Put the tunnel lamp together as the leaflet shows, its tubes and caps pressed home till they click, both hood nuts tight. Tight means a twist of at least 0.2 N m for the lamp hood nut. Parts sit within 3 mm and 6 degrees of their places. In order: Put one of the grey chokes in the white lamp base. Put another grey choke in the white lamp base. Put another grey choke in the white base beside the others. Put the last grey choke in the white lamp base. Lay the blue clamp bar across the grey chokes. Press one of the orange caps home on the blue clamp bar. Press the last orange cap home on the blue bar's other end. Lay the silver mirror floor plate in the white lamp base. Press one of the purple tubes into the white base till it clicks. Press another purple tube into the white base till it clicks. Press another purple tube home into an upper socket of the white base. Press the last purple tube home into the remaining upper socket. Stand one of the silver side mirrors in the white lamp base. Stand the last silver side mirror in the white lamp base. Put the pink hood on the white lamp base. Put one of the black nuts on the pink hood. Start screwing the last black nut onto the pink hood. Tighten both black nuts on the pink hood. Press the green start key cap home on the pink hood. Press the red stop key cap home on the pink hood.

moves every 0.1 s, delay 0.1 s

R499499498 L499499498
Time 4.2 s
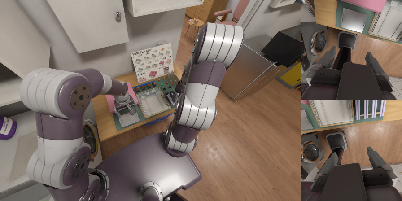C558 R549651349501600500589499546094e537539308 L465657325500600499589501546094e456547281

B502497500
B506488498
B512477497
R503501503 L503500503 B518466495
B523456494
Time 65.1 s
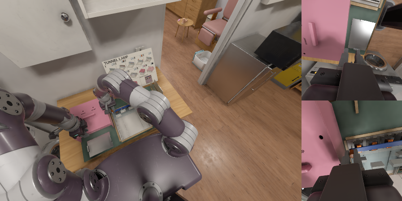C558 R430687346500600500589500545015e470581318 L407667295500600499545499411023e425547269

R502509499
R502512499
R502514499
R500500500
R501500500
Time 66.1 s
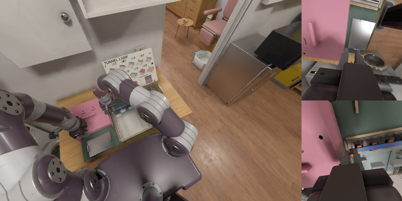C558 R430688346500600500589500545015e470582318 L407667295500600499545499411023e425547269

R501498499
hold
hold
hold
hold
R501498499500501500510
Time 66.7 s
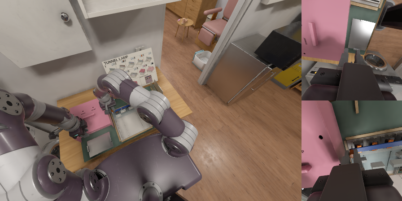C558 R430688346500600500589500545015e470582318 L407667295500600499545499411023e425547269

R501498499499501500509
hold
hold
hold
hold
R502487499 L505504500501492499500
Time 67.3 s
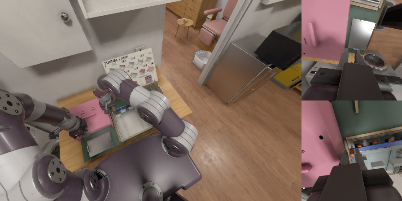C558 R430687346500600499589500545024e470582318 L407667295500600499545499411023e425547269

R503474499 L510509500502483497500
R510463498 L516515500501474495500
R520460496500499500508 L519519501501467495500
R535468494 L522521501500463497500
R549481493 L523521501498461498500
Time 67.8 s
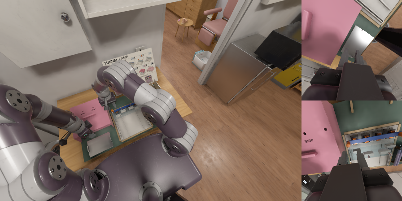C558 R436672345500600500589500545032e476570316 L414674296506600502578496438023e424550273

R556492495 L523521501498461498500
R558498498500501499508 L522521501498461499500
R557505502 L521521501498461500500
R556512505 L521521501497462500500
R553520508 L520519502498465502500
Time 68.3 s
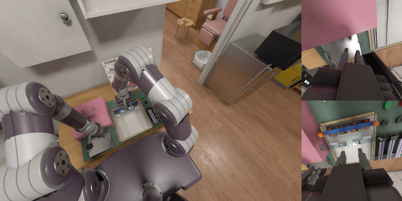C558 R464671344500600500589500545040e491557315 L425686296505600501600494506023e426559283

R550526510 L517516501498470504500
R548529512 L512511501499479504500
R546529515 L507506500500488502500
R542527515 L503502499500495501500
R536524514 L501499499500499500500
